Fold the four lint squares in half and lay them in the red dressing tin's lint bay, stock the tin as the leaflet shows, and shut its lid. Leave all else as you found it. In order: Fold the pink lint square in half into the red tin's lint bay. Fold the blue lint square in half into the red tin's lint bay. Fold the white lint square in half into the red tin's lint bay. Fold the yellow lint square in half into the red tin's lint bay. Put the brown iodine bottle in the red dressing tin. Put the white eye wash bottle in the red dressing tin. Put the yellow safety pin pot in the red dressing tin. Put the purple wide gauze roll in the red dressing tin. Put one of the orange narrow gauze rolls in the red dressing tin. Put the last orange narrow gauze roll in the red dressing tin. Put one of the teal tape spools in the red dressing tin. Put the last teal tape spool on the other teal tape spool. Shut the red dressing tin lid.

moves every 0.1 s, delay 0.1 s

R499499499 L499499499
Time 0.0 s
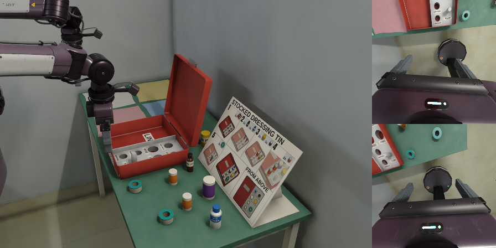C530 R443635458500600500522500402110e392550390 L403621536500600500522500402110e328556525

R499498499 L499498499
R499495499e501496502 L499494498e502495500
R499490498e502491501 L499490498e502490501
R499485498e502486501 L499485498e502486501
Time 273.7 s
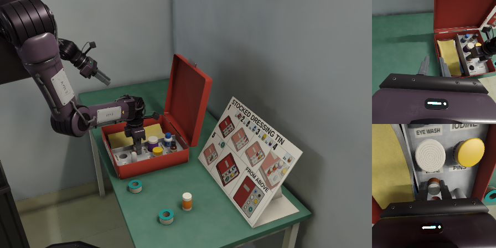C530 R448707546500600500539500408029e415623466 L414653601569571512518500402024e293605569

hold
R500500499500500500510
R500500498500500500507
hold
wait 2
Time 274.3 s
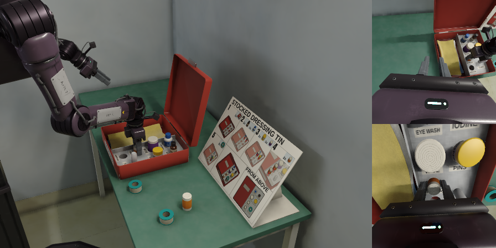C530 R448707546500600500539500408039e415623466 L414653601569571512518500402024e293605569

hold
hold
hold
R499492499
R500483499
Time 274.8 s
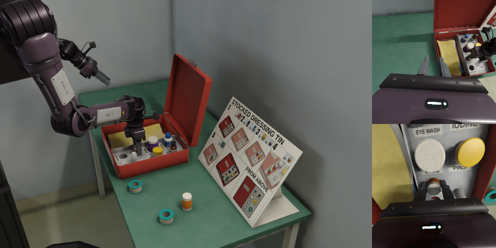C530 R448706546500600500539500408036e415623466 L414653601569571512518500402024e293605569

R500475499
R500469499500500500514
R502468495
R506472491500501500500
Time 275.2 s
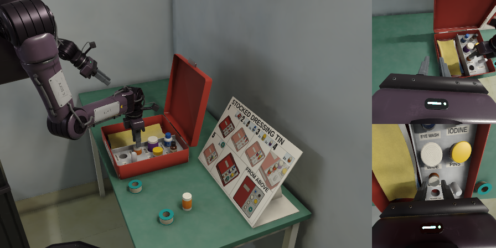C530 R449693546500600500539500408036e413624463 L414653601569571512518500402024e293605569

R512483483500503500500
R517495475500505500500
R519500471500506500500
R519500471500506500500
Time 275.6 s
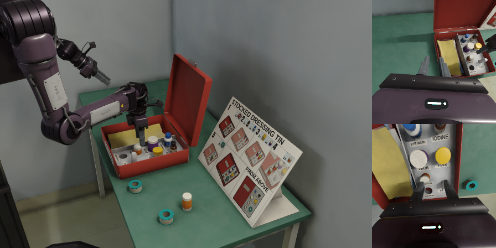C530 R456689536500600500533500406050e410625458 L414653601569571512518500402024e293605569

R518499472500506500500
R519499473500505500500
R519500472499505500500
R519500471499506500500
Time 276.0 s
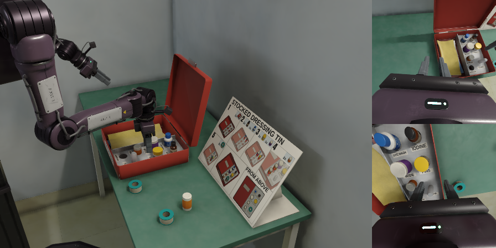C530 R464689524500600500525500403050e408625453 L414653601569571512518500402024e293605569

R519500471500506500500
R519499472500506500500
R518499472500505500500
R519499472500505500500
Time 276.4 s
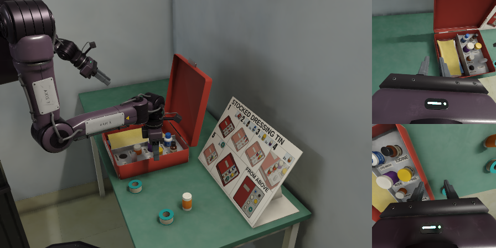C530 R472689512500600500516500401050e406625451 L414653601569571512518500402024e293605569

R519500472500506500500
R519500472500506499500
R519499472500505499500
R519499472500505500500
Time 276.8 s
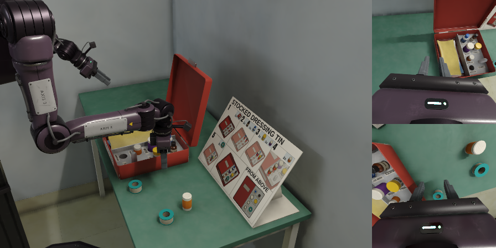C530 R481689500500600500508500400050e405625451 L414653601569571512518500402024e293605569

R518500473500506500500
R518500472500506500500
R519499472500505500500
R519499472499505500500
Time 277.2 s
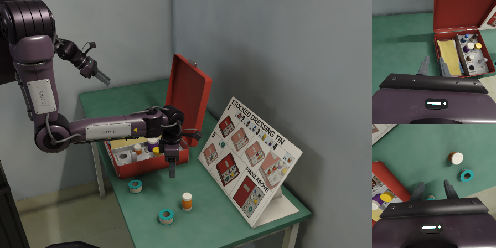C530 R490689488500600501499501400050e407625452 L414653601569571512518500402024e293605569

R519499472499506500500
R519499473500506499500
R516501476500505499500
R512503480500504500500
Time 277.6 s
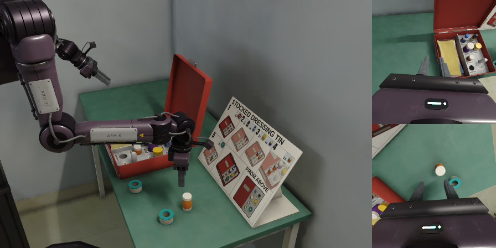C530 R498689476500600500491500400050e411625452 L414653601569571513518500402024e293605569

R507506487
R503508494
R501506498
hold
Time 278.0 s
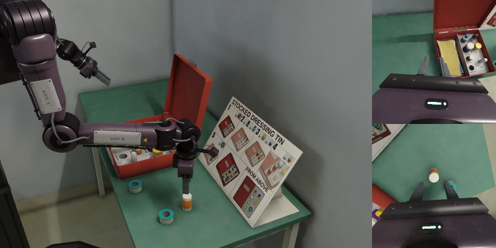C530 R500692473500600500489500401050e413625452 L414653601569571513518500402024e293605569

hold
hold
R499505499
R499511499
R499517499
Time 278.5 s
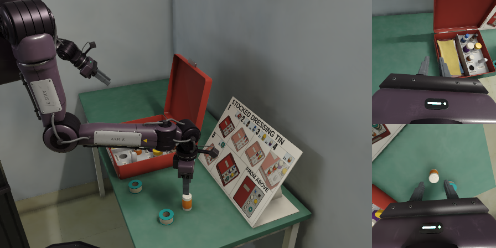C530 R500694473500600500489500401050e413625452 L414653601569571513518500402024e293605569

R500522500
R500523499e509499494
R500522499
R499517499
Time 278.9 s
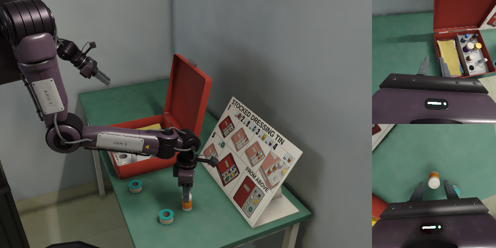C530 R500704473500600500489500401050e417624450 L414653601569571512518500402024e293605569

R499510499
R499504499
hold
hold
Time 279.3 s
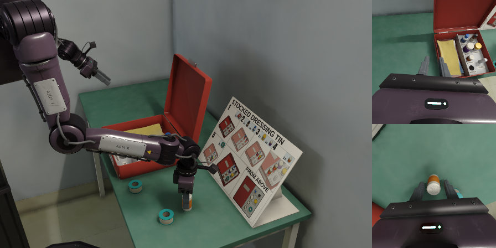C530 R500708473500600500489500401050e418624450 L414653601569571513518500402024e293605569

R499500500500501500460
R499500500500501500460
R499499499500500500460
hold
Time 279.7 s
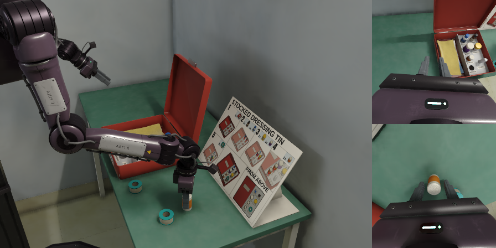C530 R500708473500600500488500401047e418624450 L414653601569571513518500402024e293605569

R499500499500500500460
R500500500500500500468
hold
hold
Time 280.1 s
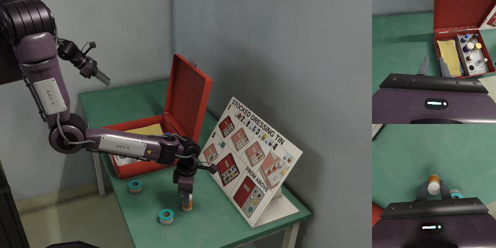C530 R500708473500600500488500401029e418624450 L414653601569571513518500402024e293605569

R499499499
hold
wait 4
R500492499
R500483499
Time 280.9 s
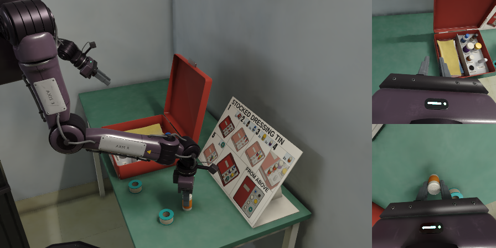C530 R500707473500600500488500401029e417624450 L414653601569571513518500402024e293605569

R499475500
R499469500
R499466499
R499466500500500500500
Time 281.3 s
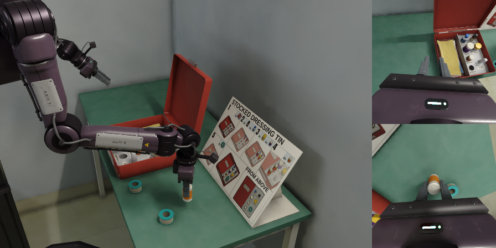C530 R500694473500600500488500401029e413625451 L414653601569571513518500402024e293605569

R496469504500499500500
R491475508500498500500
R484485515500496500500
R478495521500495500500
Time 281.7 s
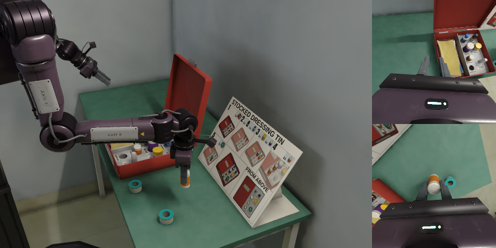C530 R496683477500600500492500400029e409625453 L414653601569571513518500402024e293605569

R476499523500495500500
R476500523500495500500
R476500523500495501500
R476500523501494501500
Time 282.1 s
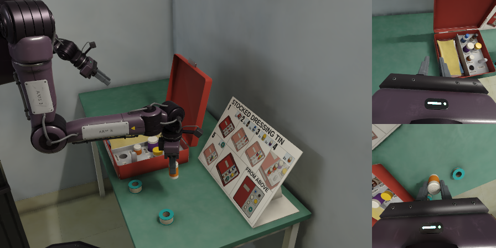C530 R485683488500600499500499400029e403625451 L414653601569571512518500402024e293605569

R476500523501494500500
R476500523500495500500
R477500523500495500500
R477500523501495500500
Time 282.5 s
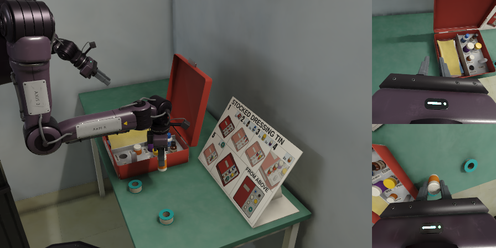C530 R475683499500600500508500400029e400625448 L414653601569571512518500402024e293605569

R477500522501495500500
R477499523500494500500
R476500523500494501500
R476500522500495501500
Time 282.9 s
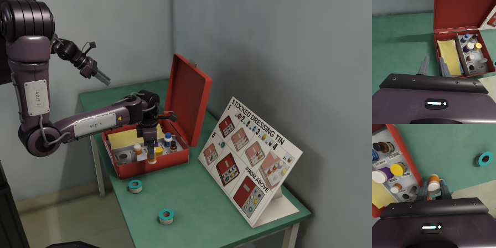C530 R465683509500600500517500401029e399625447 L414653601569571512518500402024e293605569

R477500522500495500500
R477499523501495500500
R476499523501494500500
R476499523500494500500
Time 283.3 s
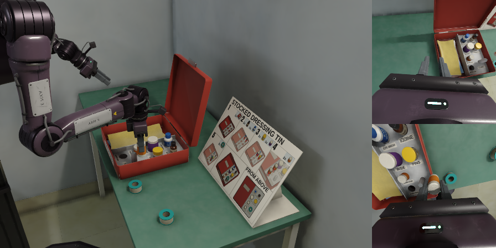C530 R454683520500600500525500403029e401625446 L414653601569571512518500402024e293605569

R477500522500495500500
R477500522501495501500
R477499523501495501500
R476500523500495500500
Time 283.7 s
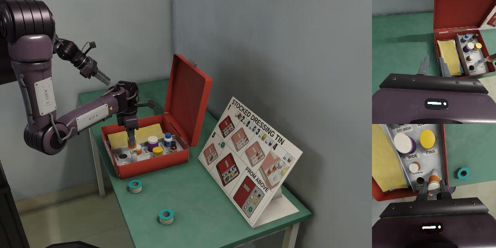C530 R444683531500600500533500405029e404625449 L414653601569571512518500402024e293605569

R477501522500495500500
R479503520501495500500
R485514514501496500500
R492526506
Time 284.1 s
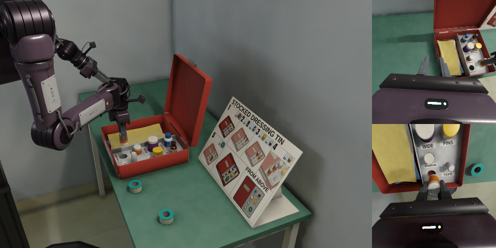C530 R435686540500600500539500408029e407625453 L414653601569571512518500402024e293605569

R498527501
R499523499
R500518498
R500512498
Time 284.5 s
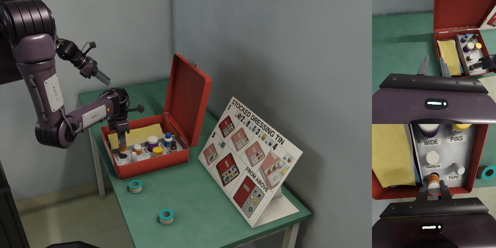C530 R434697540500600500539500408029e408625455 L414653601569571512518500402024e293605569

R500506499
hold
hold
hold
R498501498
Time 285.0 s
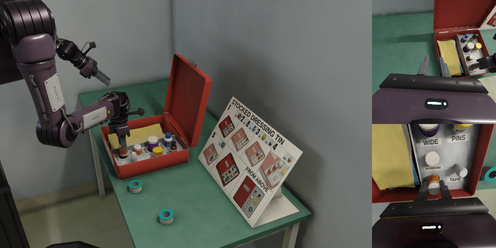C530 R434699540500600500540500408029e409625455 L414653601569571512518500402024e293605569

R497503498
R498503498
R500502498
R500501499
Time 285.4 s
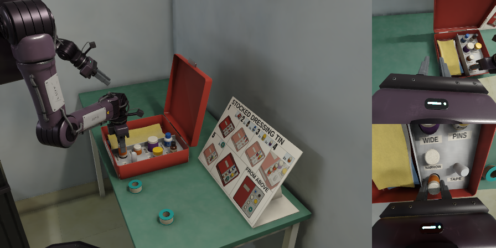C530 R434700540500600500540500408029e409625455 L414653601569571512518500402024e293605569

R500501499
R500501499
R500502499
R500502499
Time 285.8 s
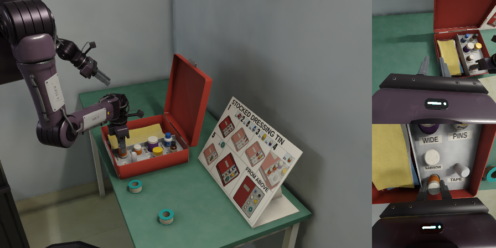C530 R434701540500600500540500408029e409625455 L414653601569571512518500402024e293605569

R499502499
hold
hold
hold
R500503498e505499502
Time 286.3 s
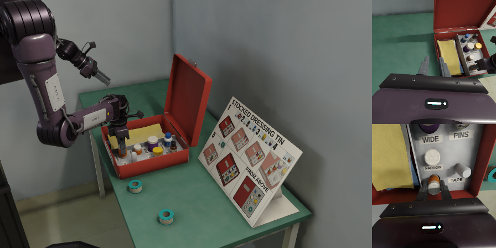C530 R434702540500600500540500408029e409625455 L414653601569571512518500402024e293605569

R500506498
R501506498
R500506499
R500506499
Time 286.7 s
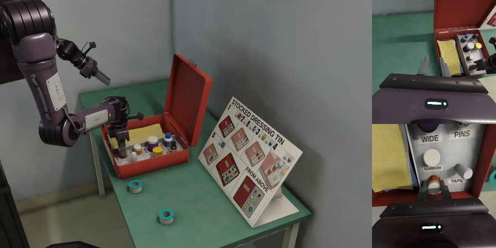C530 R434704540500600500540500408029e411625456 L414653601569571512518500402024e293605569

R500506499
R500505499
hold
hold
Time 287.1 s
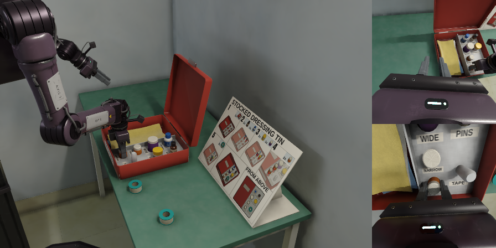C530 R434707540500600500540500408029e411625456 L414653601569571512518500402024e293604569

R499500498
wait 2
R500500499
hold
R500500499500500500510
